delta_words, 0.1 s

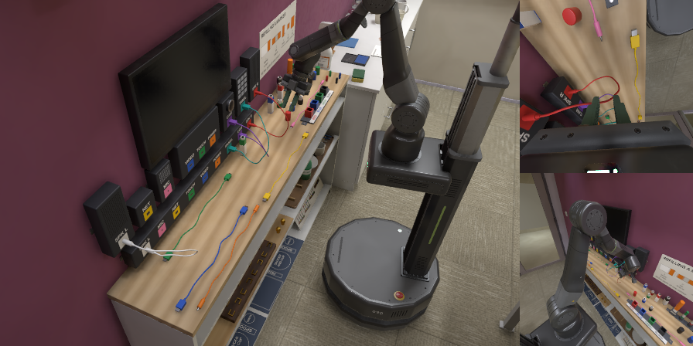R 114 958 1459, -33 90 -29, 79 10 -60, 24. Base. Camera 1113, 0 67 74, 100 0 0

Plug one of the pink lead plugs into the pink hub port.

R right 18 down 27 away 41 tipaway 1 ccw 7 tipleft 1 B500500500
